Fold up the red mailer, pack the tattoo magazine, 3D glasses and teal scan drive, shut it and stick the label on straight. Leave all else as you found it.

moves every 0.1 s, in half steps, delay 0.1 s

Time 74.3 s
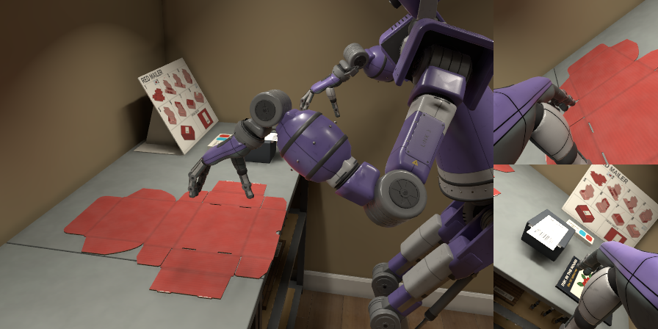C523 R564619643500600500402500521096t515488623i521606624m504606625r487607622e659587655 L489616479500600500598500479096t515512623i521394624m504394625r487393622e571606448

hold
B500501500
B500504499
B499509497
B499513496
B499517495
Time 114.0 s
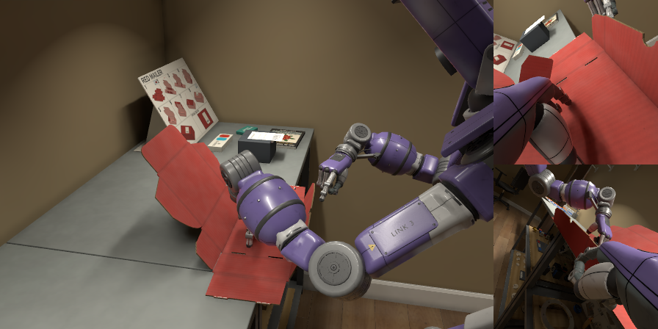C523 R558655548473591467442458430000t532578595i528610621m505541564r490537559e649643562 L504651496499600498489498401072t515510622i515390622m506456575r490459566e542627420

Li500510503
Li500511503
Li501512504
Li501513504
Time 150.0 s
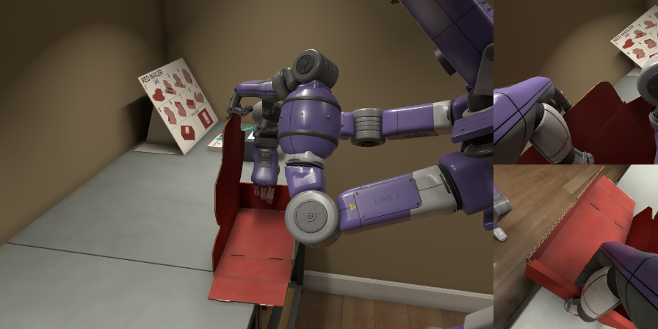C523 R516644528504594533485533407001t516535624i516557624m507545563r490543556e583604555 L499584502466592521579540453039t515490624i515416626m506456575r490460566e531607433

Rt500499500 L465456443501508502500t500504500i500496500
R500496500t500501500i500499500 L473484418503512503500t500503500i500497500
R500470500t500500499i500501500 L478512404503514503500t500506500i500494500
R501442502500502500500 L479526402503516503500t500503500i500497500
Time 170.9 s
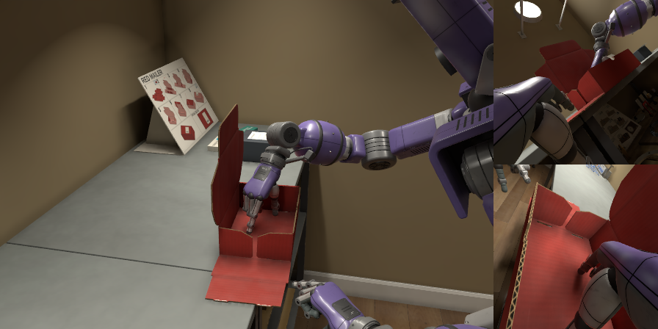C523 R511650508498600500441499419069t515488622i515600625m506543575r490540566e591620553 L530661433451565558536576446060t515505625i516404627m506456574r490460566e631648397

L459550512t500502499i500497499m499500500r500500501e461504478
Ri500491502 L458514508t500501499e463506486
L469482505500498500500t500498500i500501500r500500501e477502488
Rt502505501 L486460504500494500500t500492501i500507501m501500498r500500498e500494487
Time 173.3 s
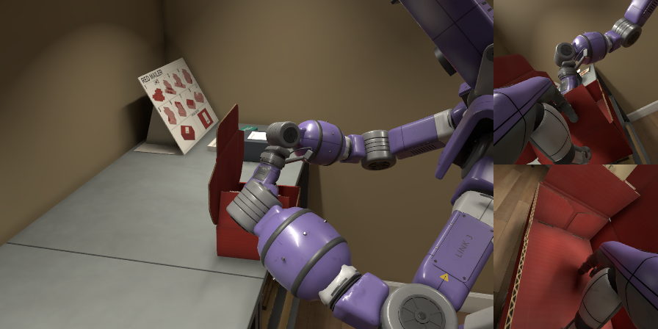C523 R511650508498600500440499420068t516488622i515600625m506543575r490540566e591620553 L512627465505590543491544410020t516479624i516432624m507457573r490460565e556619379

Rt504504501 L501538535503506501500t499505501i498489502r500500502
Rt503504501 L497542521506504499500i498486502
Rt502504501 L495532509505504498500i499490501
L497516503502502499500
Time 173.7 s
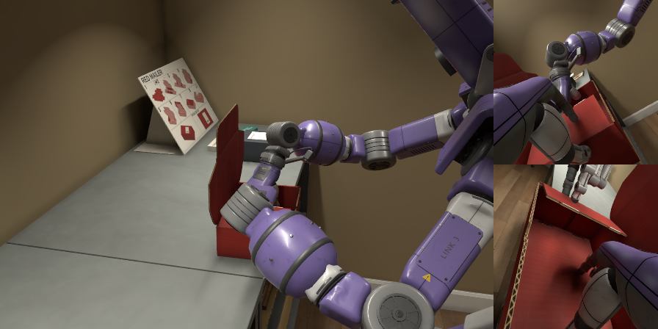C523 R510650508498600500440498420069t517488622i516600625m506543575r490540566e591620553 L512633471507589545487546412026t515481624i515424625m507457574r490460566e555623383

hold
Li500501500
hold
Li500502500
Li500503500
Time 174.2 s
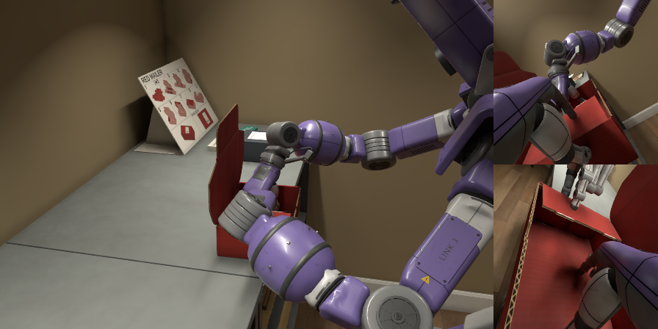C523 R511650508498600500440498420068t517488622i516600625m506543575r490540566e591620553 L512634471508589546486547413029t515482624i514419626m507457574r490460566e555624384

Li500504500
Li500505500
Li501506500
hold
Ri501491502 Li501505499
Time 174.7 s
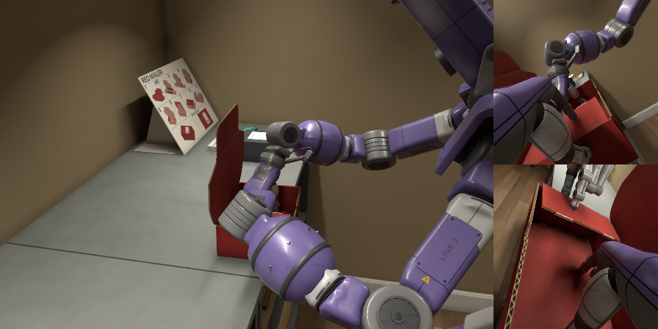C523 R511650508498600500440498420068t517488622i516600625m506543575r490540566e591620553 L512634471508589546486547413028t515482624i515422626m507457574r490460566e555624384

Li501505499
hold
hold
hold
L497506503486502502500
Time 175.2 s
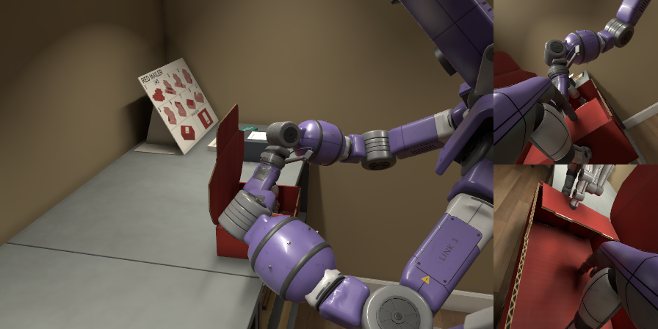C523 R511650508498600500440498420068t517488622i515600625m506543575r490540566e591620553 L512634471508589546486546413027t515482624i515424625m507457574r490460566e555624384

L497508508469502505500t500495500i500504500m500500499
L495508509463502506500t501491499i501508499m500500497r500500498
L494506507463502506500t501491499i501508499r500500497
L496508506463502506500m500500497r500500497
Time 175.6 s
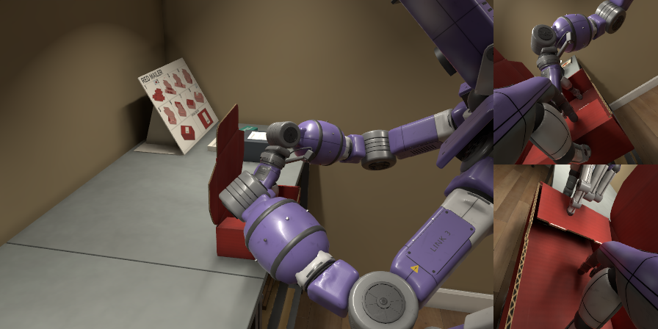C523 R511650508498600500440498420068t516488622i515600625m506543575r490540566e591620553 L511636472505597523483523404021t516478624i516428625m507457572r490460564e548619387

L497510508464502508500t499494499m500500497r500500497
L499514507464500508500i500506499m500500497r500500497
L498516505464500508500m500500497r500499498
L498518505463500506500t499495499i500503500r500499498
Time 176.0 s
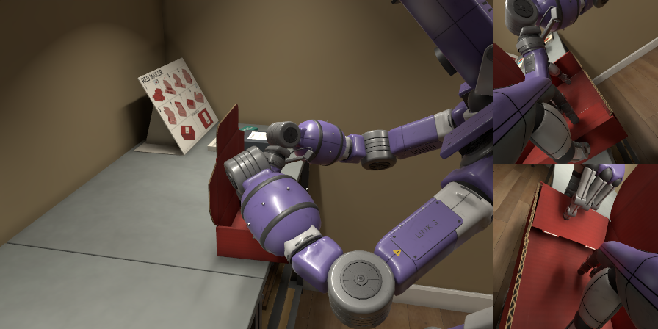C523 R511650508498600500440498420068t516488622i515600625m506543575r490540566e591620553 L511638472499600497482497402017t516476624i516432624m507457568r490459560e542615394

L498522505463500506500r500499499
Ri502491502 L499528503463500506500
L500530500466500507500t500494499i500503500
L499520498480500505500i500504500
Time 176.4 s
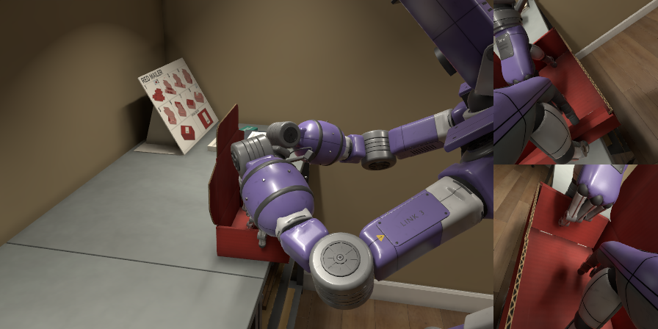C523 R511650508498600500440498420068t516488622i515600625m506543575r490540566e591620553 L511642471496596473483473405014t515474624i516433624m507457567r490458559e538613400

L499508498492500502500t500495499i500505499m500499499
Lt500494499i500506499r500500499
Lt501493499i501507499m500499498r500499498
Lt501492498i501508498m500500498r500499498
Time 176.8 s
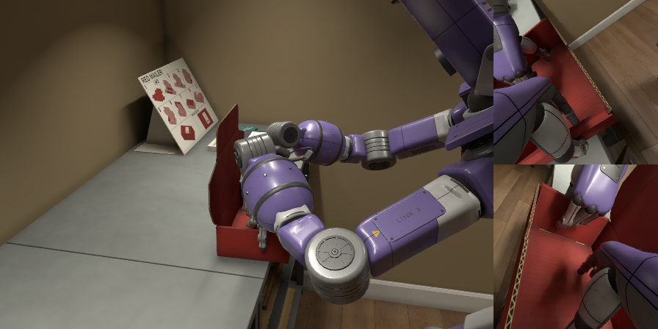C523 R511650508498600500440498420068t517488622i515600625m506543575r490540566e591620553 L511643471494594467483467407012t515472623i515434625m507456566r490458558e537613403

Lm500500498r500499498
Lt501490497i501511497m500500499r500500499
L498502495t501489497m500500501r500501501
L497500493t502488497i502512497
L498500495500500500500t501487497i502514496m500500502
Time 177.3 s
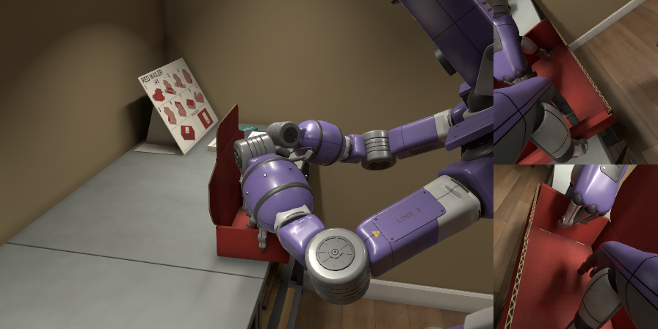C523 R511650508498600500440498420068t517488622i515600625m506543575r490540566e591620553 L511643471494594468483467407011t515471623i515434624m507456564r490458557e537613403

Li502516496r500500501
L498502496t501487496i502518495
Lt502486495i503519494
hold
Lt502484495i503521493m500500499r500500499
Lt502483495i503522493
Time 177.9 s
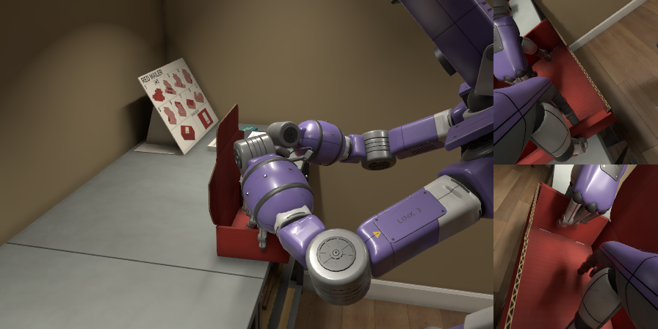C523 R511650508498600500440498420068t517488622i516600625m506543575r490540566e591620553 L511643471494595468483468407009t515469623i515434625m507456566r490458559e538613402

Lt502482494i504523492r500499499
Lt502481493i504524491m500500499r500499499
Lt503480493
Lt503479492i505525490m500499499r500500499
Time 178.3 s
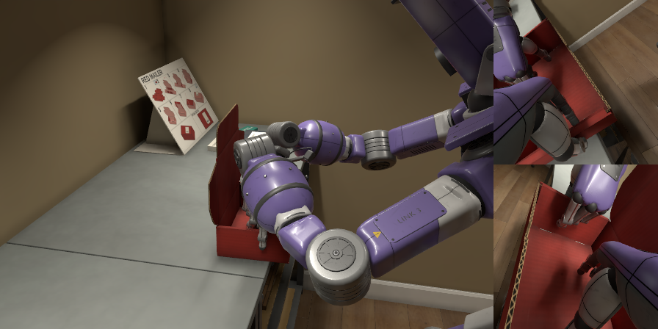C523 R511650508498600500440498420068t517488622i515600625m506543575r490540566e591620553 L511643471494595468483468407009t515469623i515434624m507456565r490457557e538613402

Lt503476491i505527489m500499499
hold
hold
Lt502477491i502516494m500500499
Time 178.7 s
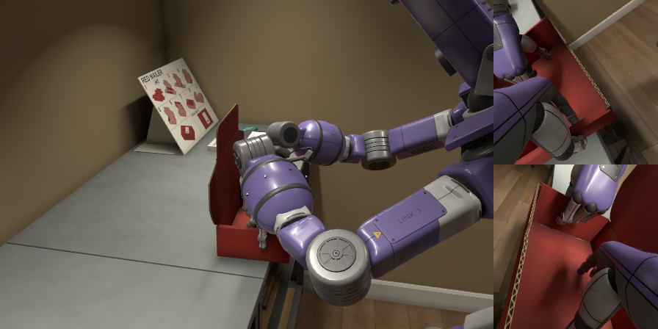C523 R511650508498600500440498420068t517488622i516600625m506543575r490540566e591620553 L511643470494594468484467407000t516465622i517445621m507455564r490457556e538613402

Lt503477491r500499499
Lt503476490
Lt503477491i503517493
L498506501t502482493i502512495
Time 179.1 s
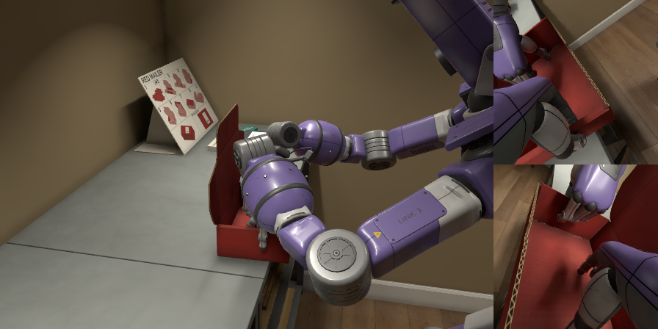C523 R511650508498600500440498420068t517488622i516600625m506543575r490540566e591620553 L511643470494594468483467407000t515464623i516445623m507455563r490456556e538613402

L498512501t502485495i502509497
L498516501497500499500t502488496i501507498
Ri501491502 L498520501496500500500t502489497i501505499
L499520498t501490497i500503499
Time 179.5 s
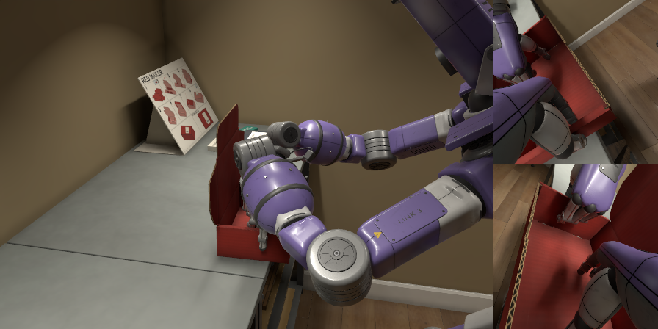C523 R511650508498600500440498420068t516488622i515600625m506543575r490540566e591620553 L511644470494594467484466407001t516466623i517445623m507455563r490456556e538613402

Lt501490497i500502499
hold
hold
Li500502500
Lt501491498
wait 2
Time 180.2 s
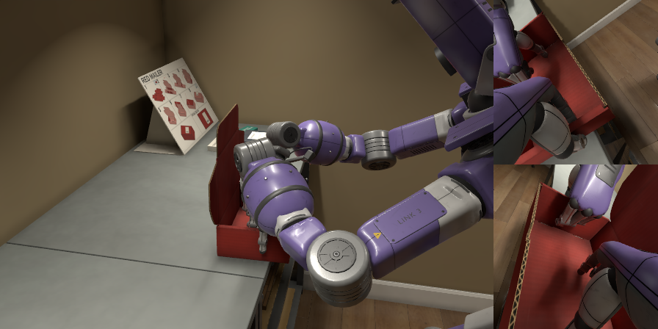C523 R511650508498600500441498420068t516488622i515600625m506543575r490540566e591620553 L511645470494594466483466407001t516465623i516443624m507455562r490456556e538613402

Lt501492497
hold
hold
Lt501492498
hold
hold
hold
hold
hold
hold
hold
hold
hold
hold
hold
Lt501491497i500504499
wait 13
R505474502e498484510 L498502501t502484494i502511496m500501501r500501501
R505430502e488464517 L498498501t504474489i504520491
R502394508t499499501i500501500 L498498501t503474489i504520491
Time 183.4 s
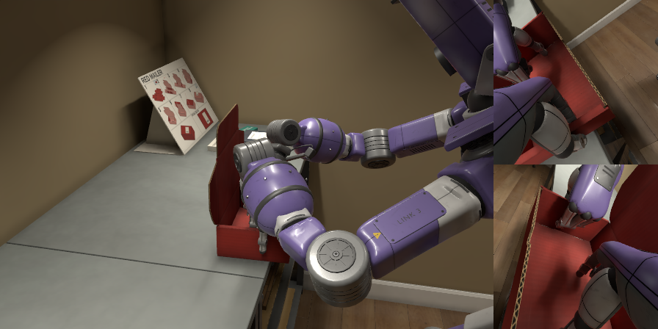C523 R511643508499600500440499420061t518491623i516592627m506543575r490540566e589617555 L510645470494594466483466408000t516464623i516444624m507455563r490457556e538613402

R503396516t497497500i499511497 Lt503474489i504520491
R505414544i499512497 Lr500500499
R507434574i499509498 L499500503
R509452593t499499500 L492500517
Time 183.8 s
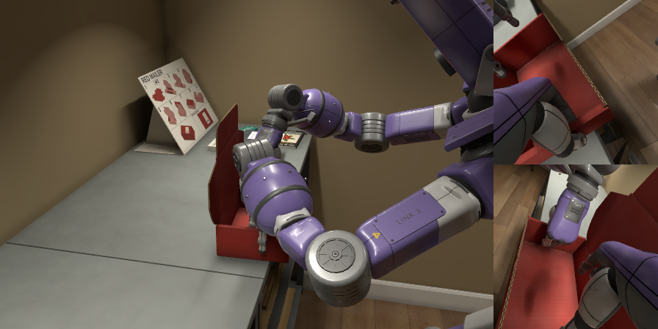C523 R512626515499600500441499420069t516489623i515603624m506543575r490540566e587609558 L510645470494594467483466407000t516464623i516444623m507455563r490457556e538613402

R510458599 L484500536
R511462601 L476500553
R511466592 L472502563
R507478558 L468500570
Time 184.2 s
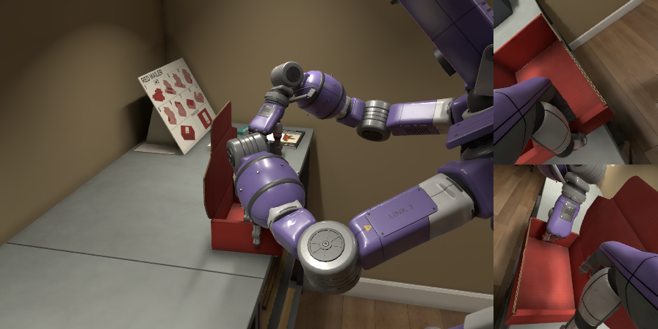C523 R515616538499600499441499420070t515488623i515603624m506543575r490540566e592601567 L505645480495594466483466407000t516464623i516444624m507455563r490457555e534613413

R501494522 L467500568
R498500501 L467500568
L469500567501500502500
L470500569
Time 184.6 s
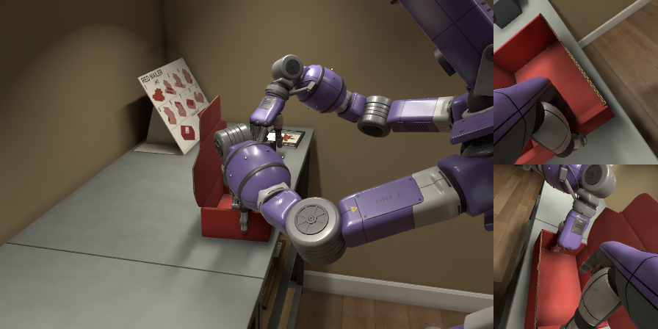C523 R515615541499600500441499420070t515488623i515603624m506543575r490540566e592600567 L498645495495594467483466407000t516464623i516444624m507455563r490457555e532609430

L469500567
L471500562
L474500554
L480500542
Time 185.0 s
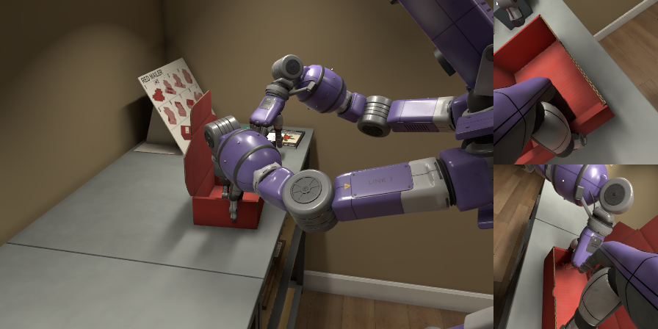C523 R515615541499600500441499420070t515488623i515603624m506543575r490540566e592600567 L492645508495594467483466407000t516464623i516444624m507455563r490457555e532603446

L484500533
L491500519
Lt502480492i503515494
Lt501493498i501505498
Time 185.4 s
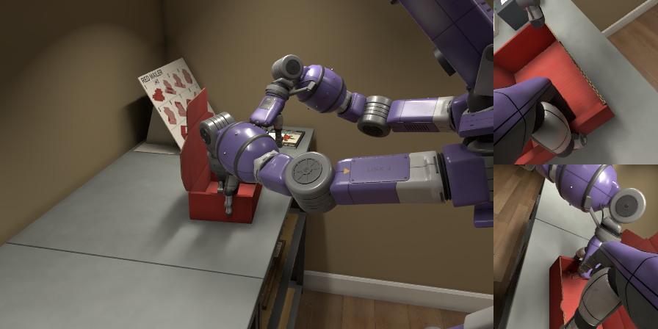C523 R515615541499600500441499420070t515488623i515603624m506543575r490540566e592600567 L490645513494594467483466407000t516464623i516444624m507455563r490457555e534600453

Lt500501500i500499500
Li499499500
Lt500501500i500499500
Lt500502500i500498500
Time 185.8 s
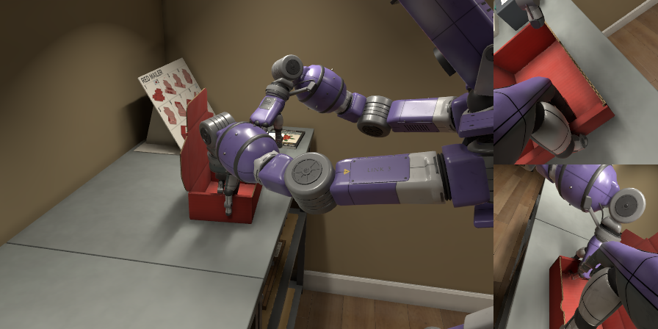C523 R515615541499600500441499420070t515488623i515603624m506543575r490540566e592600567 L490645513494594467483466407002t516466624i516442624m507455564r490457555e534600452

Lt500507500i500494500m500500501r500501502
Lt499512500i499486501m500500504r500501505
Lm500501504r500501505
Li499493501m499500506r500501506
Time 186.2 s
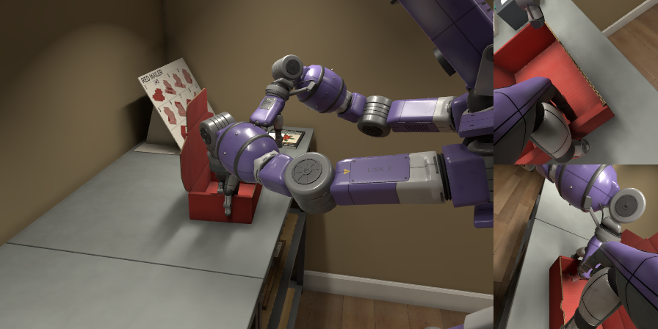C523 R515615541499600500441499420070t515488623i515603624m506543575r490540566e592600567 L490645513494594467484466407019t516477624i515430625m507456567r490458560e534600452

Lm499500506r500501505
Lm500500505r500501504
Lt500500501
Lm500500502r500500501
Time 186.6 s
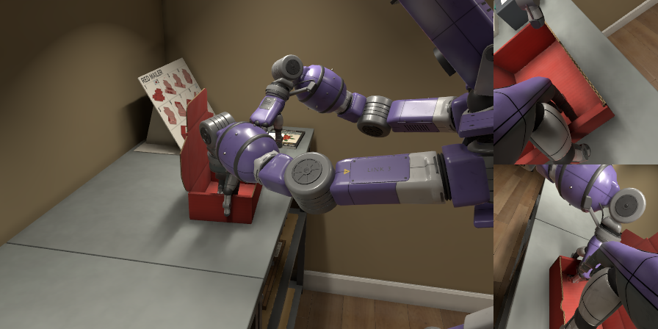C523 R515615541499600500441499420070t515488623i515603624m506543575r490540566e592600567 L490645513494594467483466407022t515479624i515427625m506456573r490460565e534600452

Lr500500501
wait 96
L501458502
L502418499
L501404488e486452489
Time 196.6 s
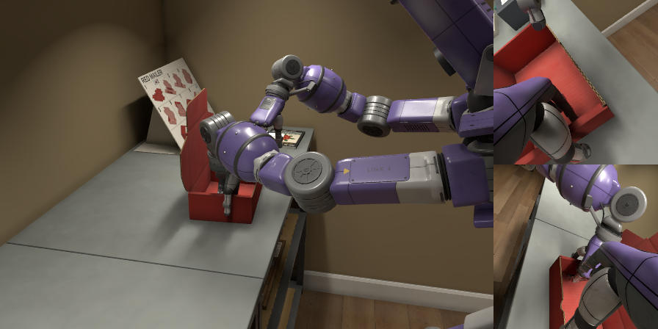C523 R515615541499600500441499420070t515488623i515603624m506543575r490540566e592600567 L490639513494594467483466407021t515478625i515427625m506456574r490460566e533596452

L503414472
L507430444502498499500
L512442420504496500500
L516458405510488502500
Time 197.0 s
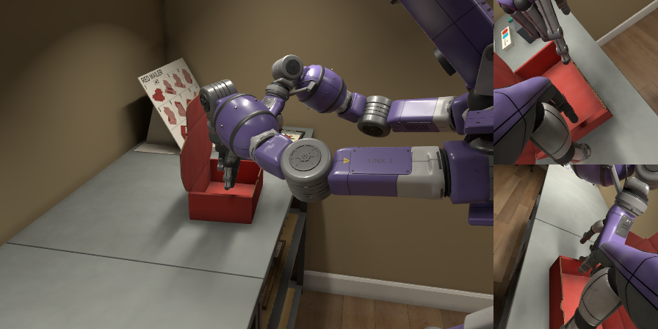C523 R515615541499600500441499420070t515488623i515603624m506543575r490540566e592600567 L491623507494594467484467407021t515478625i515427625m506456574r490460566e530592446

L519470406517480503500
L519484417521474503500
L517492426523472503500
L519496432524472504500
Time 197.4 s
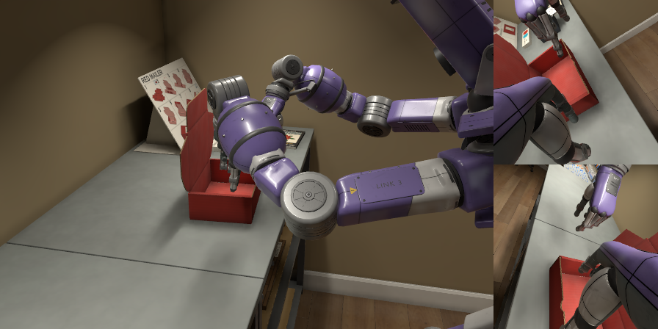C523 R515615541499600500441499420070t515488623i515603624m506543575r490540566e592600567 L495616486494598480500480402021t515478625i515427625m506456574r490460566e530601416

L518496433524472504500
L518496433524472504500
L519496430524472504500
L519496430524472504500
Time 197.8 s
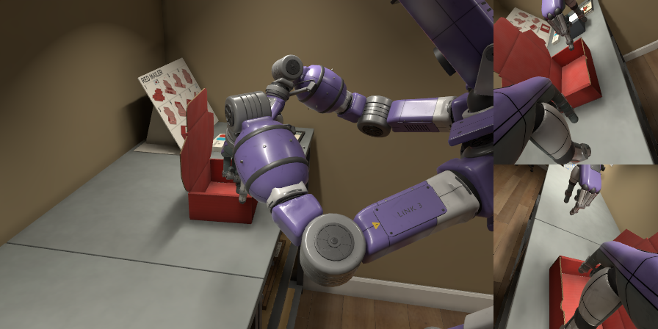C523 R515615541499600500441499420070t515488623i515603624m506543575r490540566e592600567 L499615473492600496521498402021t515478625i515427625m506456574r490460566e538607395

L519496432524472504500e564498394
L520496434524472504500e573486394
L519496432524472504500e583472394
L515498442520476504500e578454407
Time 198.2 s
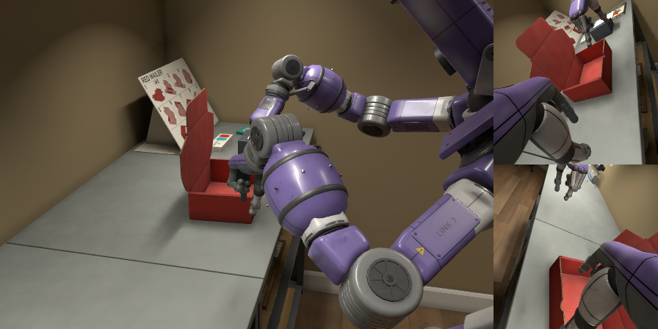C523 R515615541499600500441499420070t515488623i515603624m506543575r490540566e592600567 L503614460488599510539514409021t515478625i515427625m506456574r490460566e549607378

L513498457515482504500e566462433
L514498463515484504500e559504460
L515498456517482503500e561560483
L517498442520476504500
